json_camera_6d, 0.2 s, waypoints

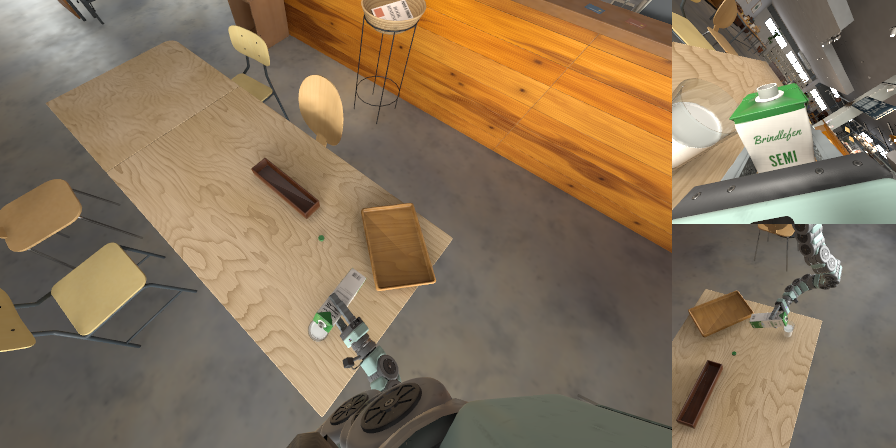R -17 267 784, -61 -68 40, 25 -65 -72, 67. Base. Camera 947, 0 -39 -92
{"arm": {"position": [-0.017, 0.267, 0.784], "rotation": [-0.749, 0.341, -0.568, 0.247, -0.651, -0.717], "gripper": 0.067}, "base": [0.000, 0.000, 0.000]}

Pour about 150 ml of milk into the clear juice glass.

{"arm": {"position": [-0.018, 0.265, 0.781], "rotation": [-0.742, 0.326, -0.585, 0.263, -0.662, -0.702], "gripper": 0.057}, "base": [0.000, 0.000, 0.000]}
